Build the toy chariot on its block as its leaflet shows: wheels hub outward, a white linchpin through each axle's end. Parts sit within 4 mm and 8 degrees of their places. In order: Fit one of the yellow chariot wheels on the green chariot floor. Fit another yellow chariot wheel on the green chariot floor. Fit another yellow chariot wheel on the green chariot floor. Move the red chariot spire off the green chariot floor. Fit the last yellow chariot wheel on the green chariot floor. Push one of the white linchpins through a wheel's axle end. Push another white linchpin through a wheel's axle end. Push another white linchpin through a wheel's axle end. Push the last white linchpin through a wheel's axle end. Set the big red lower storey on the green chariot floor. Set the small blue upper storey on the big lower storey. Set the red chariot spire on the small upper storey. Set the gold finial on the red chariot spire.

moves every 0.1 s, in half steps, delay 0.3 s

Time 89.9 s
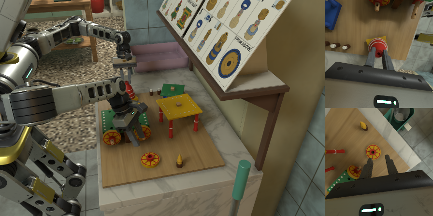C535 R479660426532594489468500405036e429584373 L456667539504597475401500483020e390611587

L500504500
L500502500
hold
hold
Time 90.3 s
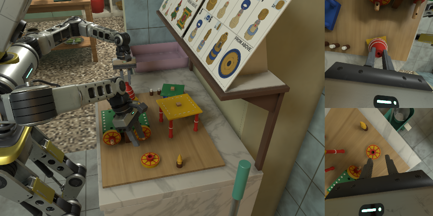C535 R479660426532594489468500405036e429584373 L456668539505597475401500483020e390611587

hold
L500500500500500500512
hold
hold
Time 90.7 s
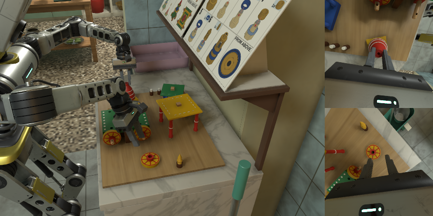C535 R479660426532594489468500405036e429584373 L455668539505597475401501483020e390611587

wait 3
R502498484 L500486502
R504496462e485518467 L500470498
R507498424e467530438 L508466473496492499500
R512502395e453538424 L517474442492484497500
